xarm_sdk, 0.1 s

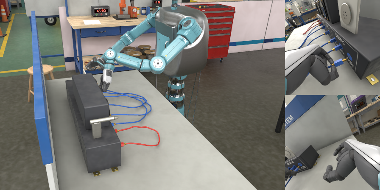R 610 -9 75, 23 92 -31, 97 -24 0, 25, tips 16 19 106, 16 74 107, 7 44 74. L 631 248 41, 39 -8 -92, 0 -100 9, 0, tips 17 -34 107, 19 -53 109, 6 -45 64. Base. Camera 910 1631 710, -33 -84 -44, -93 36 2
right.set_servo_cartesian([609.7, -9.1, 75.4, -179.5, -71.9, 75.5])
right.set_gripper_position(218)
right.move_thumb(16.4, 19.4, 106.0)
right.move_index(16.4, 74.1, 107.5)
right.move_middle(6.5, 43.9, 73.9)
left.set_servo_cartesian([630.6, 248.1, 40.8, 174.5, -23.0, 2.0])
left.set_gripper_position(0)
left.move_thumb(17.2, -34.2, 106.6)
left.move_index(18.8, -53.4, 108.6)
left.move_middle(6.3, -44.8, 63.6)
base.move(0.0, 0.0, 0.0)

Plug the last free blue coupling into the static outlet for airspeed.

right.set_servo_cartesian([609.8, -9.1, 75.4, -179.5, -71.9, 75.6])
right.set_gripper_position(222)
right.move_thumb(16.2, 19.2, 105.9)
right.move_index(16.2, 74.8, 107.4)
right.move_middle(6.5, 44.0, 73.5)
left.set_servo_cartesian([633.7, 248.9, 41.8, 174.5, -23.0, 2.2])
left.move_thumb(18.1, -38.2, 104.6)
left.move_index(19.8, -48.1, 105.5)
left.move_middle(6.3, -45.0, 63.6)
base.move(-0.1, 0.0, 0.0)
